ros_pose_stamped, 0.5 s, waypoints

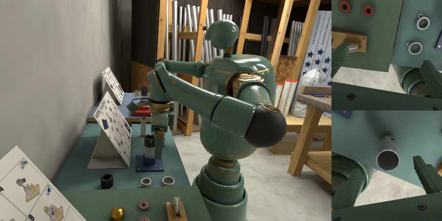R 358 -90 159, 0 0 -100, 68 -73 0, 78. L 401 354 257, -1 0 -100, 0 -100 0, 110. Base. Camera 433 919 575, -8 -94 -33, -100 6 7
right_pose: {position: {x: 0.3581, y: -0.0895, z: 0.1589}, orientation: {x: 0.930, y: 0.367, z: -0.001, w: 0.001}}
right_gripper: {position: 0.0781}
left_pose: {position: {x: 0.4014, y: 0.3543, z: 0.2569}, orientation: {x: 1.000, y: -0.001, z: -0.003, w: 0.001}}
left_gripper: {position: 0.1100}
base: {forward: 0.0000, left: 0.0000, turn_left: 0.000}

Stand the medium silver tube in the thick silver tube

right_pose: {position: {x: 0.3569, y: -0.0914, z: 0.1461}, orientation: {x: 0.930, y: 0.367, z: -0.003, w: 0.002}}
right_gripper: {position: 0.0671}
left_pose: {position: {x: 0.4015, y: 0.3544, z: 0.2568}, orientation: {x: 1.000, y: -0.001, z: -0.003, w: 0.001}}
base: {forward: 0.0001, left: -0.0001, turn_left: 0.000}
